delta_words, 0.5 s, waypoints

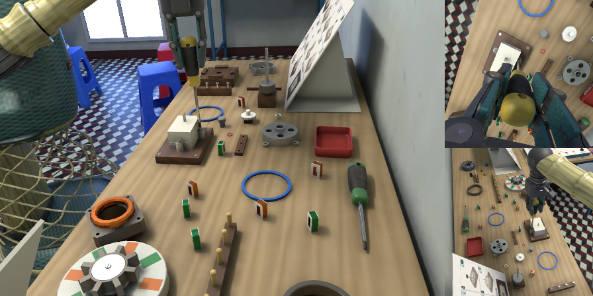R -82 215 741, 1 100 -2, 100 -1 -4, 30. Camera 423, -4 51 86, 100 8 0

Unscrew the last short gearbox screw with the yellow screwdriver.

R left 3 near 1 ccw 62 close 9
